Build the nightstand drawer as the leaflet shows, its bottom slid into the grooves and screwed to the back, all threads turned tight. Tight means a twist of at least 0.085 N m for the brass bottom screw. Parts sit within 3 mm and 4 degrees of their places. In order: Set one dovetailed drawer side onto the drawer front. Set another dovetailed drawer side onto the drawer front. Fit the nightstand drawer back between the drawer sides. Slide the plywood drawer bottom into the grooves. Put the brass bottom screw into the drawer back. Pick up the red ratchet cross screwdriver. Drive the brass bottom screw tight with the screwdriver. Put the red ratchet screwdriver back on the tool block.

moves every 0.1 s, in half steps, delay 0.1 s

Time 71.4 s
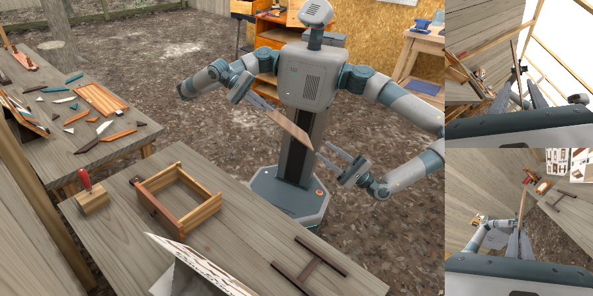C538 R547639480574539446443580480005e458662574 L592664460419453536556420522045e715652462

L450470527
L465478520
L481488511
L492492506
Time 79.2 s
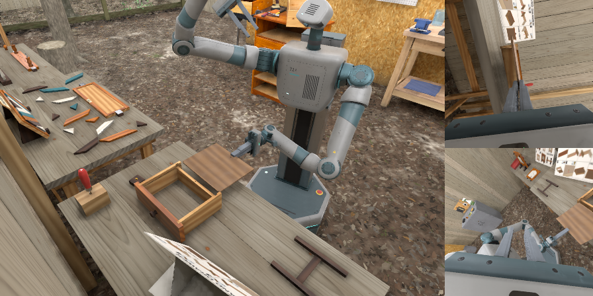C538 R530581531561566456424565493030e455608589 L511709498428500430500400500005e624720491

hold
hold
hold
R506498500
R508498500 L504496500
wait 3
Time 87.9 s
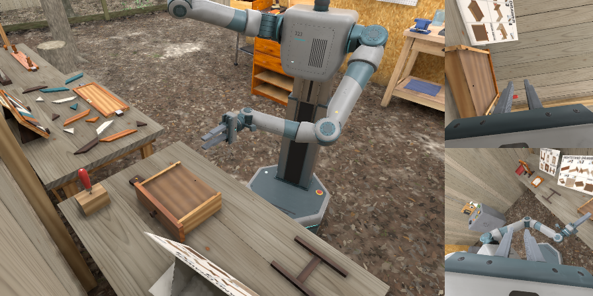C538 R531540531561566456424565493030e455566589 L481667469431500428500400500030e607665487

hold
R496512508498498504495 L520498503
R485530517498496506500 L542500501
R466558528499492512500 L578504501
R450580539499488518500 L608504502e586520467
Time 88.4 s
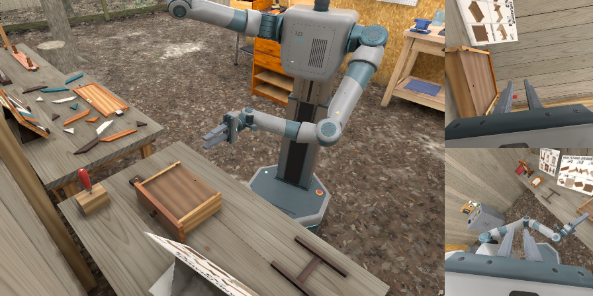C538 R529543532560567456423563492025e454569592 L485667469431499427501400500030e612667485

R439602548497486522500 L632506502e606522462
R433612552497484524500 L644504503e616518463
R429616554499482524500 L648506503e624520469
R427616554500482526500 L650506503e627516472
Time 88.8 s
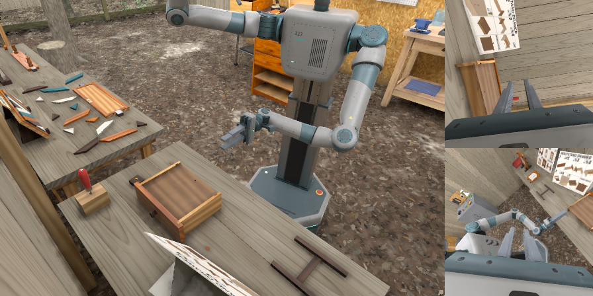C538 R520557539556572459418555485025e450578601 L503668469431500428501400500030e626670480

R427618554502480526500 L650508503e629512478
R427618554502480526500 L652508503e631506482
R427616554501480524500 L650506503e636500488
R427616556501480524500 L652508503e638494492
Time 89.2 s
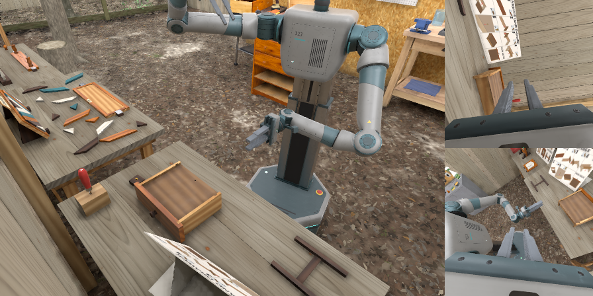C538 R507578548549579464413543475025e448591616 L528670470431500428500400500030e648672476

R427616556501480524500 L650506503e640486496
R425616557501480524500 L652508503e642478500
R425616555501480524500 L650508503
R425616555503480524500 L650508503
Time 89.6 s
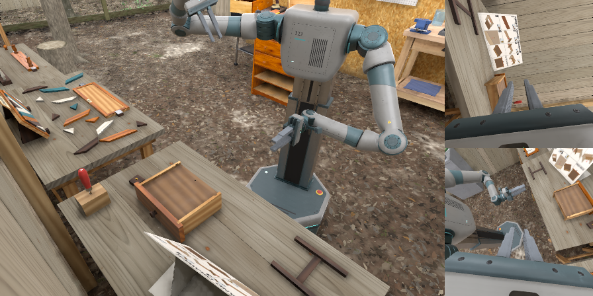C538 R492600558541586470412530463025e452600641 L556672471431500428501400500030e678669475

R427616556503478524500 L646508503
R427614556503478524500 L636506502e633450514
R425614557503478524500 L610504501
R425614555503478524500 L580502501
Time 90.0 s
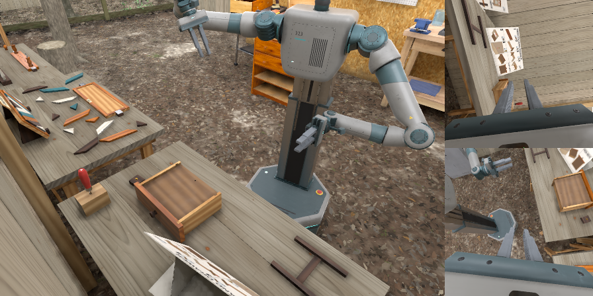C538 R481618566535591475414521454025e457596657 L578673471431500428501400500030e697664477

R423616555505478522500 L546502501500500500500
R423616555505478522500
R423614557505478522500
R423614557505478522500
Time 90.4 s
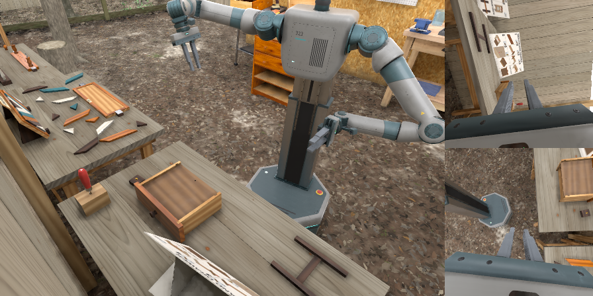C538 R467638575526595482418512443025e464586670 L588673472431500428501400500030e707658479

R425614557505476520500
R425614557507476520500
R425612555507476520500
R425612555509478519500
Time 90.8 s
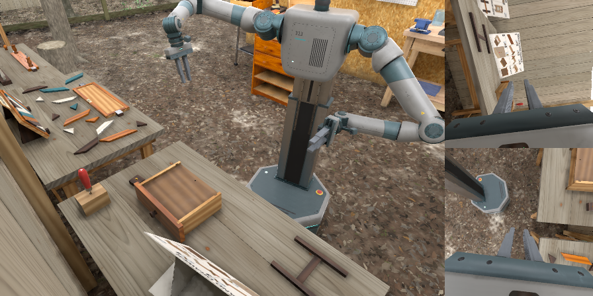C538 R454658584518598488426505433025e467582673 L588673472431500428501400500030e707658479

R425612555509478519500
R427614554509478517500
R429610552509476517500
R433602550509478515500
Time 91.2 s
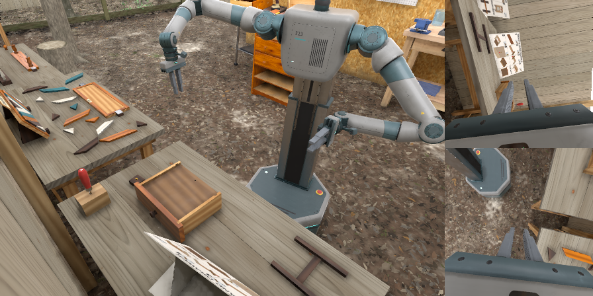C538 R441677593509599494435502424025e466584671 L588674472431500428501400500030e707658479

R446580539507482514500
R462558528505488512500
R479530515502494508500
hold
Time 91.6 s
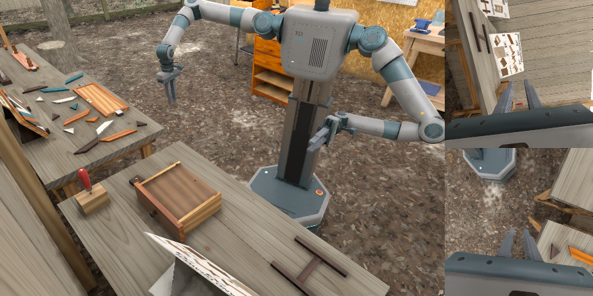C538 R430693601502600499445500417025e464588669 L588674472431500428500400500030e707658479

hold
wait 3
L502500500
R502496498
hold
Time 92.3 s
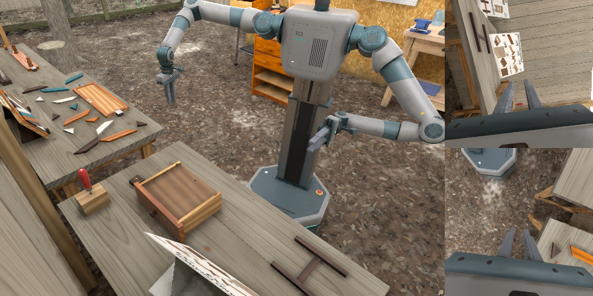C538 R429694601501600500445500416025e464588669 L588674472431500428501400500030e707658479

hold
hold
B501500501
R502498502 B506497508
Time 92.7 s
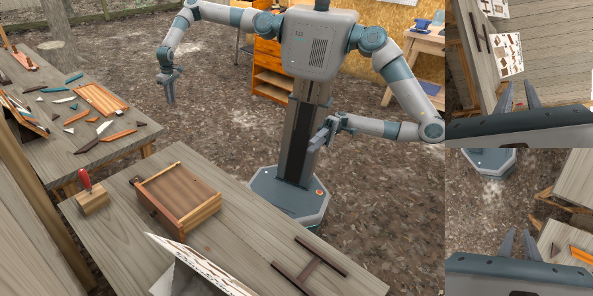C538 R429694601501600500445500416025e464589669 L588674471431500428501400500030e707658479

B515492522
B527487538
B538483552
B547480562
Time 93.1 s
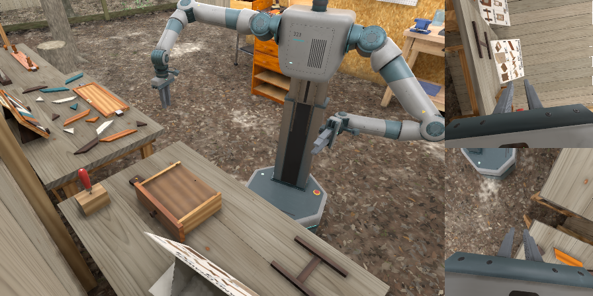C538 R423694582500600499452499412025e454589656 L591673466437499423501400500030e708659481

B552478570
B554477574
B553477574
B550479570
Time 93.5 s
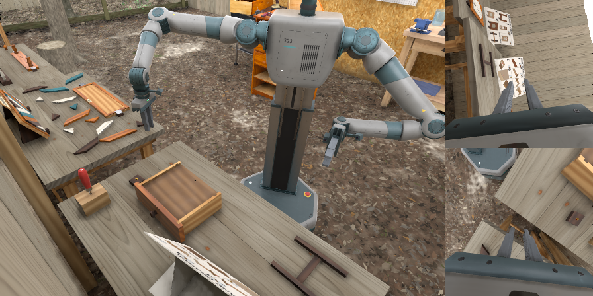C538 R410695521501600500473500404025e423589597 L600674446456500410500400500030e712658489

B545481562
B536484551
B526488536
B514493520
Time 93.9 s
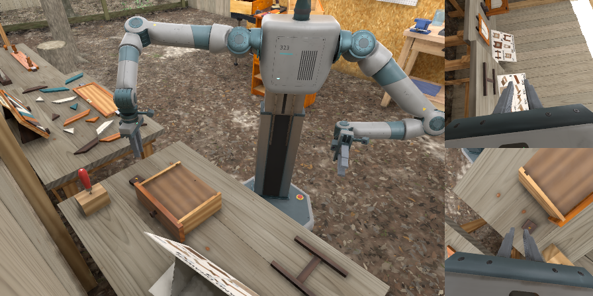C538 R410695483501600501487501401025e413588564 L609674435469500405500400500030e714658494

hold
hold
L502498506
hold
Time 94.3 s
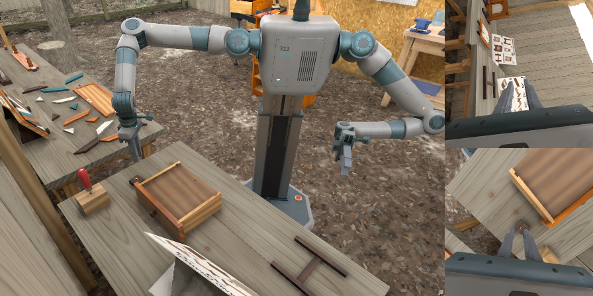C538 R411694479501600500489500401025e411588555 L611673436471499404501400500030e714658496

hold
hold
hold
hold
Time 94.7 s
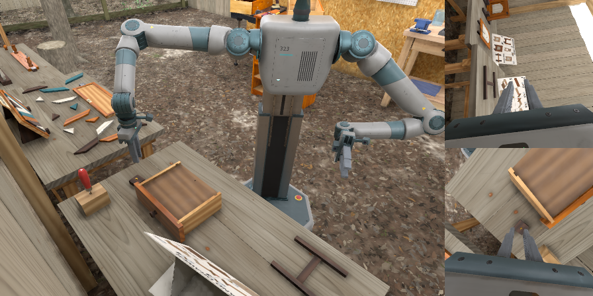C538 R411695478501600500489500401025e411589554 L611674434471500404500400500030e714659495

hold
hold
hold
R496514498
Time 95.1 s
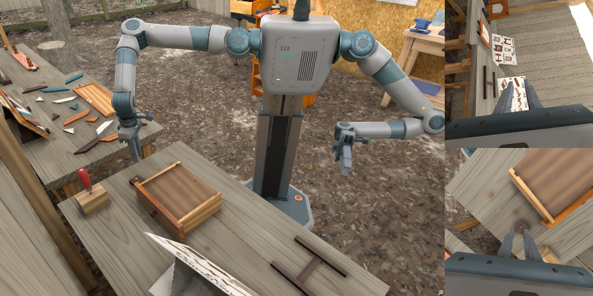C538 R411694479501600500489500401025e411589555 L611674435471500404500400500030e714659495

R488532495
R477562491
R471584488
R473596490
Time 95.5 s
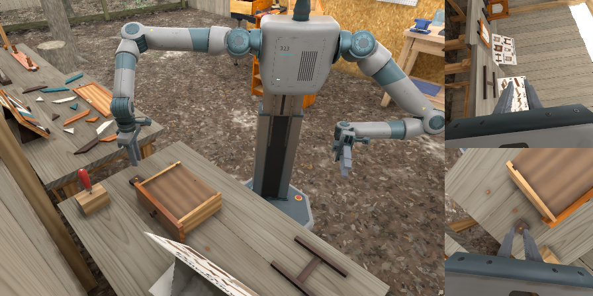C538 R408701477501600500489500401025e411592553 L611674435471500404501400500030e714659495

R482590493
R492568498
R498546502
R500522500
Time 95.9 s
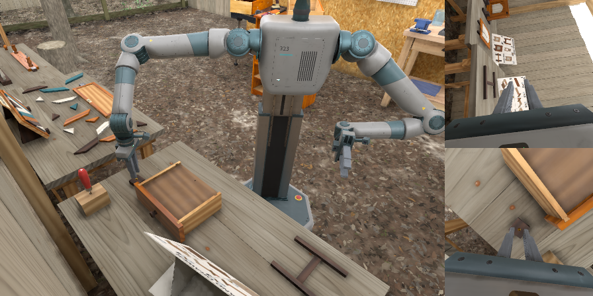C538 R405717476501600500489501401025e410603547 L611674435471500404500400500030e714659495

hold
hold
R502498502
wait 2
R502500502
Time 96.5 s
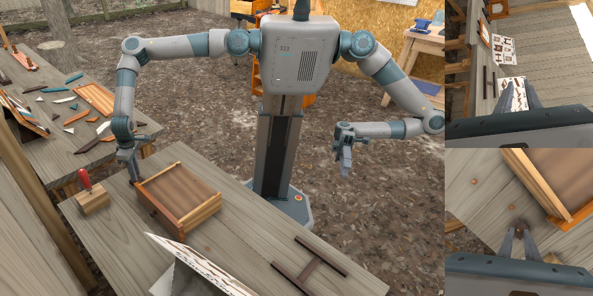C538 R405718476501600500489500401025e411603547 L611674435471500404500400500030e714659495

R502506502
R502512502
R502516502
R502516500498500502500
R502512502
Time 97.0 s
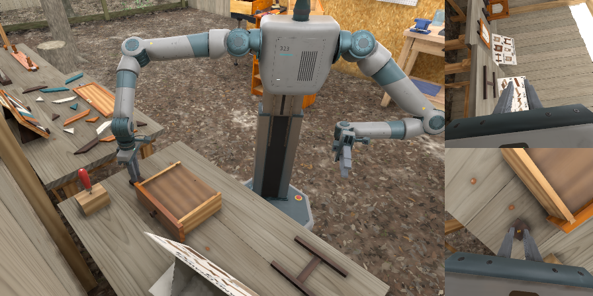C538 R405720476501600500489500401025e411605546 L611674435471500404500400500030e714659495

R502506502
hold
hold
hold
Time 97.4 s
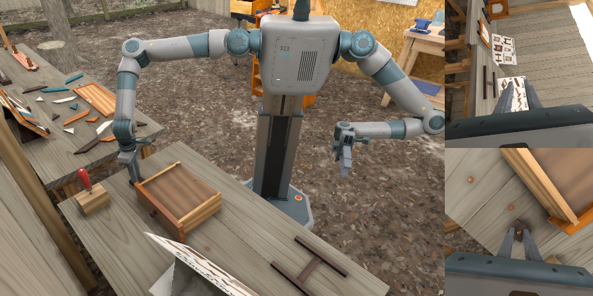C538 R405722476500600499489499401025e411606546 L611674435471500404501400500030e714659495

R502498502500500500493
hold
R502496502500500500493
hold
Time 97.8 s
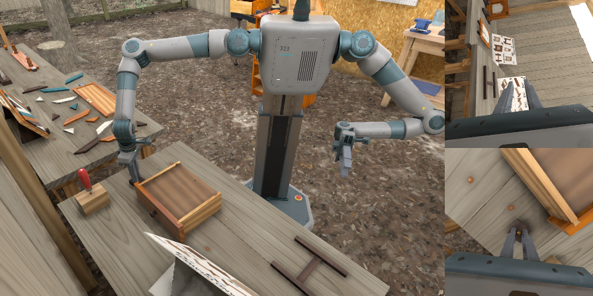C538 R405722476500600500489500401010e411606546 L611674435471500404500400500030e714659495

R502496502500500500497
hold
R502498502500500500497
hold
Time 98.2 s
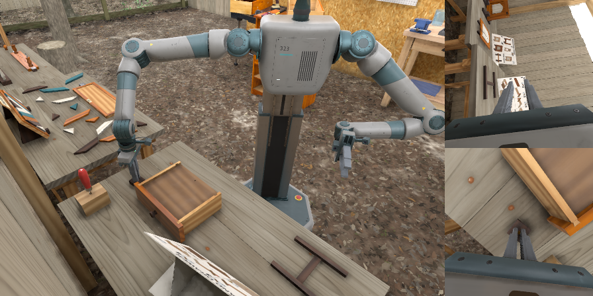C538 R405722476500600500489500401008e411606546 L611674435471500404501400500030e714659495

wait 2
R502480502
R502456502
R500418500
R504390500500498500500
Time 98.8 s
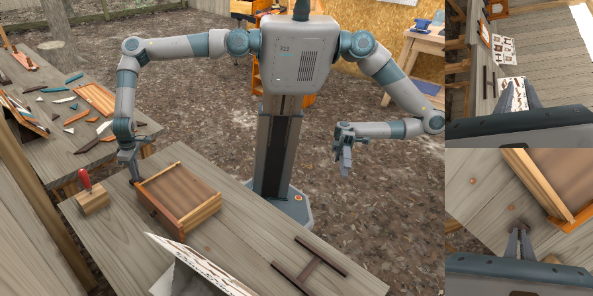C538 R405718476500600500489500401008e411604546 L611674435471500404500400500030e714659495

R516376497500488500500
R536384492500474500500
R569414482500448500500
R600446470500422500500
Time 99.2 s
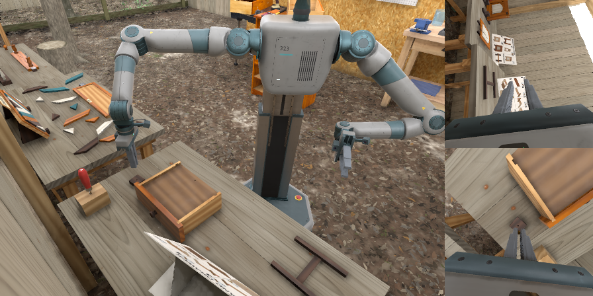C538 R408699475500600499498499400008e410594551 L611674435471500404501400500030e714659495

R628474462502402500500
R642490457502390500500
R650496457502386500500
R652498457500384500500
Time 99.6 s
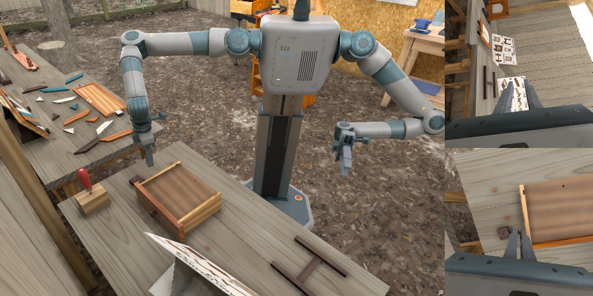C538 R429694468500600500552500414008e410598548 L611674435471500404500400500030e714659495

R652498457500384500500
R650500459500384500500e519590413
R642506465500392500500
R631516474500406500500
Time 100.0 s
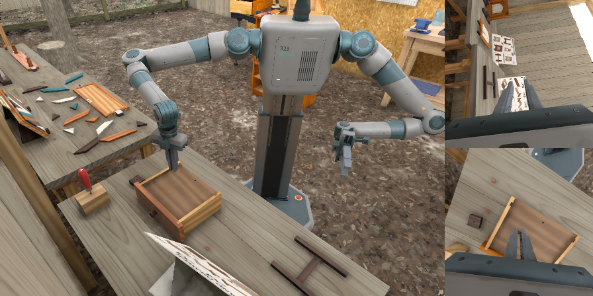C538 R454695461499600500594500466008e412613536 L611674435471500404501400500030e714659495

R604532490500432498500
R572544502500458498500
R541542508500480498500
R518534507
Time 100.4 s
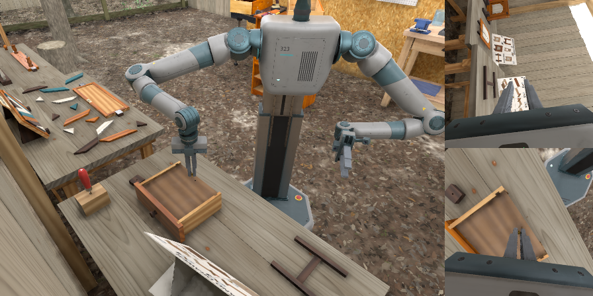C538 R471700459500600500600500505008e416624525 L611674435471500404501400500030e714659495

R506518504500498500500
R502508502
hold
hold
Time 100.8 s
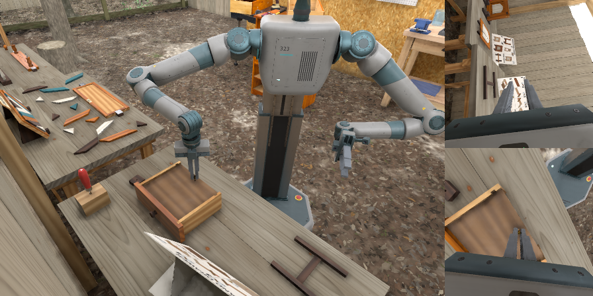C538 R472704459500600500600500507008e417627524 L611674435471500404501400500030e714659495

hold
R500502504
R500504504
R500506504
R502506504
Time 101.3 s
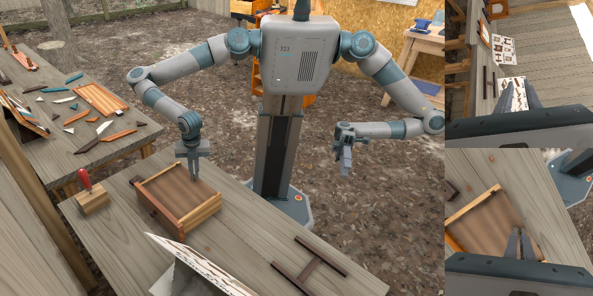C538 R472704460500600500600500507008e417627524 L611674435471500404501400500030e714659495

R502506502
R502506502
R500506502
R500506502
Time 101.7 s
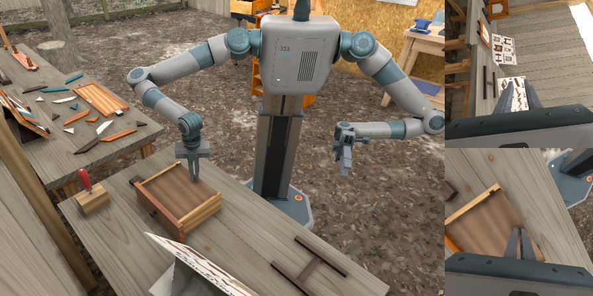C538 R472706460500600500600500507008e417628524 L611674435471500404501400500030e714659495

R500504502
R502504502
R502504502
R502504502
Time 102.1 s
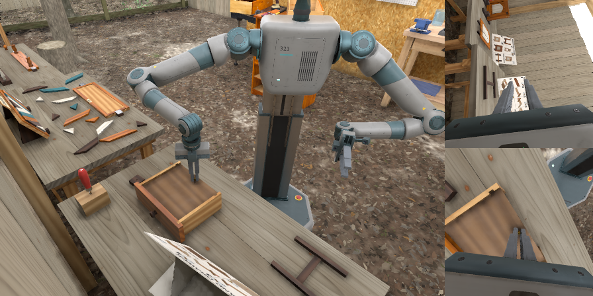C538 R472707460500600500600500507008e417628524 L611674435471500404501400500030e714659495

R500502502
hold
hold
R500500502500542500500
R500502502500586500500
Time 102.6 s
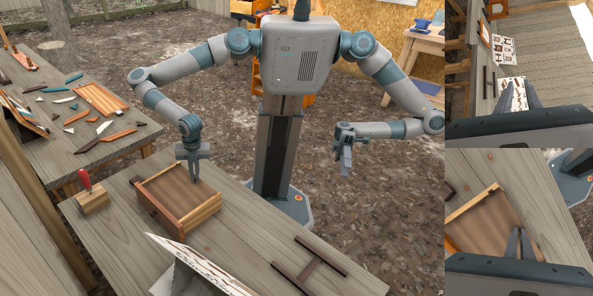C538 R472707460500600500600500502008e418628524 L611674435471500404501400500030e714659495

R500502502500620500500
R502502502500632500500
R502502502500634500500
R502502502500634500500
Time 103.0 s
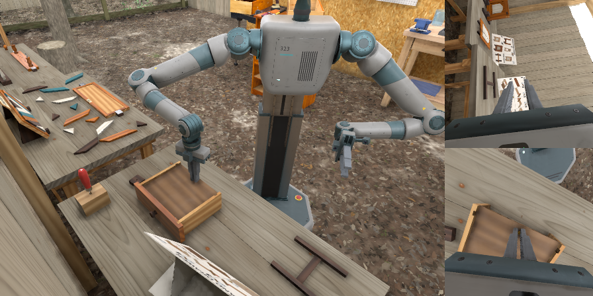C538 R472707460500600500577500436008e418631525 L611674435471500404501400500030e714659495

R502502502500634500500
R502502502500634500500
R502502502500636500500
R502502502500634500500
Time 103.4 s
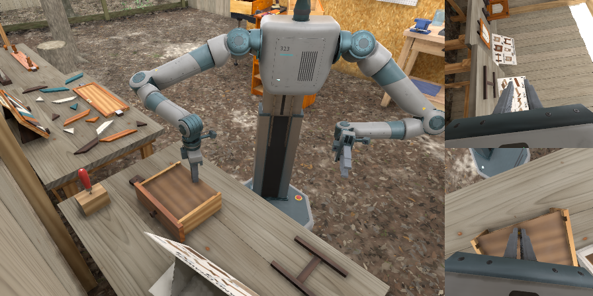C538 R472707460500600500510500400008e419633526 L611674435471500404501400500030e714659495

R502502502500634500500
R502502502500634500500
R502502500500634500500
R502502500500634500500
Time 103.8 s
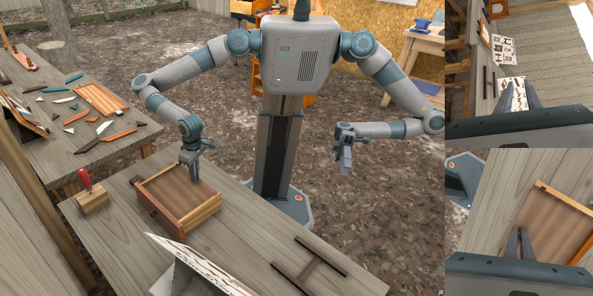C538 R472707460500600500437500422008e420637526 L611674435471500404501400500030e714659495

R502502500500634500500
R502500502498634500500
R502500502498636500500
R502500502498634500500
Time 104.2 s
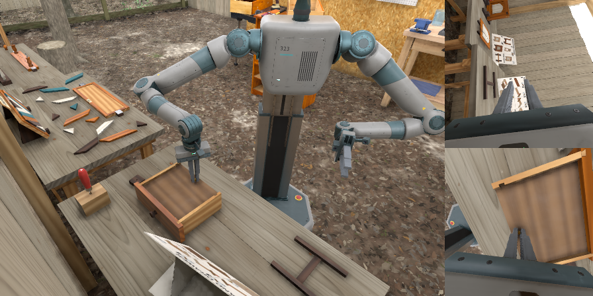C538 R472707460500600501402500479008e421640527 L611674435471500404501400500030e714659495

R500502502500634500500
R500502502500634500500
R500500502500634500500
R500500502500634500500
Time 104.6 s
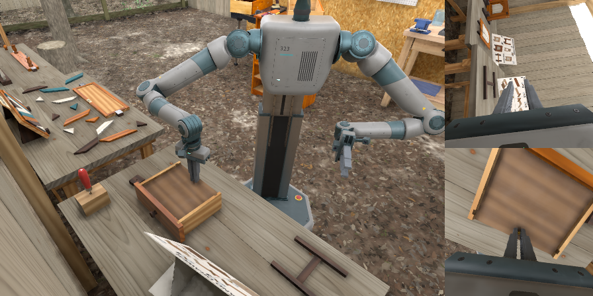C538 R472708460500600500416500554008e423644529 L611674435471500404501400500030e714659495

R500500502500634500500
R500500502500634500500
R500500502500634500500
R500500502500632502500
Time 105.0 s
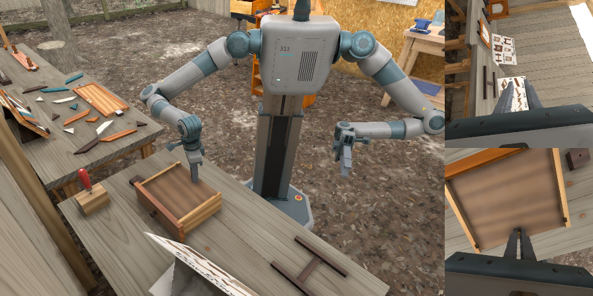C538 R472708460501600500479500598008e426650531 L611674435471500404501400500030e714659495

R502500502500632502500
R502500502500626502500
R502500502500590500500
R500500502500548500500
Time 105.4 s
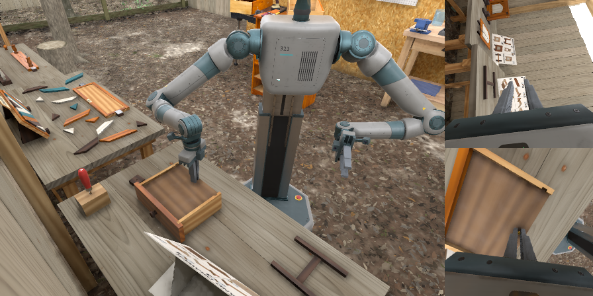C538 R472708460500600500557500582008e432659532 L611674435471500404501400500030e714659495

hold
hold
hold
R500500502500498500512
